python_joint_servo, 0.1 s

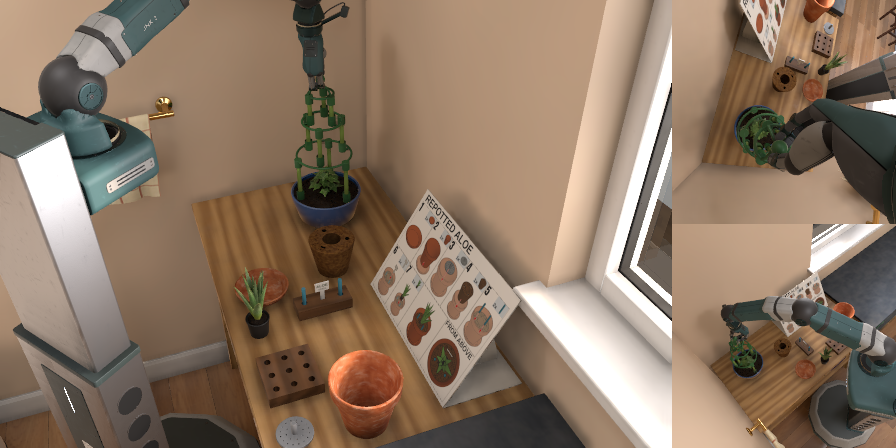R joints 4 59 59 62 151, 733 -49 437, 54 25 -80, -73 -33 -59, 20, tips 15 29 124, 22 65 125, 4 64 125. Torso joints 926. Base. Camera -568 -1023 1164, 65 47 -60, 57 -82 -3
arm.servo_j([0.078, 1.038, 1.032, 1.083, 2.630])
arm.gripper.move(0.020)
arm.move_thumb(0.015, 0.029, 0.124)
arm.move_index(0.022, 0.065, 0.125)
arm.move_middle(0.004, 0.064, 0.125)
torso.move(0.926)
base.move(0.000, 0.000, 0.000)

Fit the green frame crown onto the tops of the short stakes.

arm.servo_j([0.078, 1.036, 1.034, 1.082, 2.631])
arm.gripper.move(0.006)
arm.move_thumb(0.015, 0.030, 0.124)
arm.move_index(0.022, 0.064, 0.125)
arm.move_middle(0.004, 0.063, 0.125)
